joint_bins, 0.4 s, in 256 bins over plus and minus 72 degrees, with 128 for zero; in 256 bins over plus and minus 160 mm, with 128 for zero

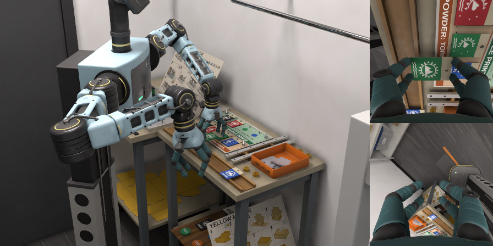R joints 92 88 -81 137 90 -90 -131, 364 -299 288, 17 0 -98, -98 0 -17, 30, tips 19 -23 131, 19 23 131, -19 23 131, -19 -23 131. L joints 41 93 -82 125 -114 56 84, 285 374 49, -1 0 -100, 71 70 -1, 75, tips 19 45 131, 19 -46 131, -19 -46 131, -19 46 131. Torso joints 832. Base. Camera 636 -1456 1018, -22 87 -44, 97 24 -2

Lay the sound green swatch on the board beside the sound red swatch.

128 128 128 128 128 128 128 69 128 128 128 128 128 128 128 128 128 128 128 128 132 117 136 85 152 133 87 136 128 128 128 128 128 128 128 128 128 128 128 128 128 128 128 128
